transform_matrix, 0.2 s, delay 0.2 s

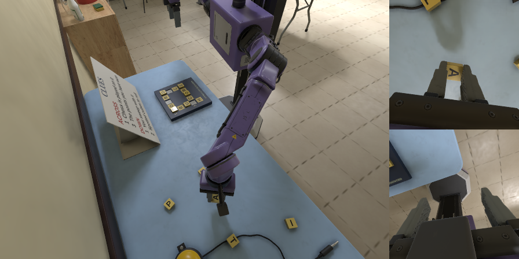R 339 -119 247, 0 0 -100, 0 -100 0, 94. L 473 720 60, 6 11 -99, 89 -46 0, 27. Base. Camera 568 882 673, -16 -58 -80, -94 34 -5
right matrix: 1.000 0.001 0.000 0.339 0.001 -1.000 0.000 -0.119 0.000 0.000 -1.000 0.247; gripper: 0.094
left matrix: 0.460 0.886 0.058 0.473 0.879 -0.464 0.109 0.720 0.123 0.001 -0.992 0.060; gripper: 0.027
base: 0.000 0.000 0.000

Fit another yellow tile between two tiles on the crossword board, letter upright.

right matrix: 1.000 0.001 0.001 0.338 0.001 -1.000 0.000 -0.119 0.001 0.000 -1.000 0.247
left matrix: 0.359 0.932 0.045 0.476 0.926 -0.362 0.112 0.632 0.121 0.001 -0.993 0.075; gripper: 0.000
